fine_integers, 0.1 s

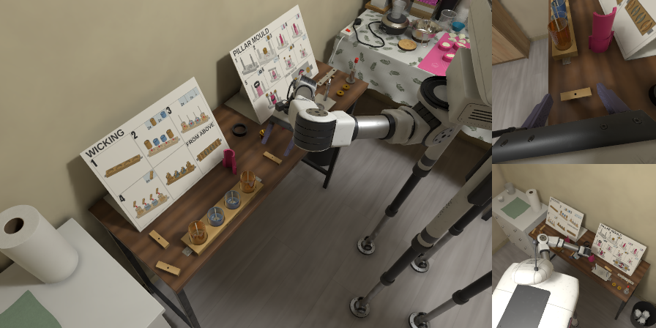R 658 13 57, 24 66 -71, 94 -34 -1, 83. Base. Camera 528 782 961, 18 -58 -79, -96 -30 0
65755,1277,5658,-20940,-14673,-8567,8340,0,0,0

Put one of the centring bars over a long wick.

65761,1595,4959,-20976,-14655,-8551,8340,6,-7,-4
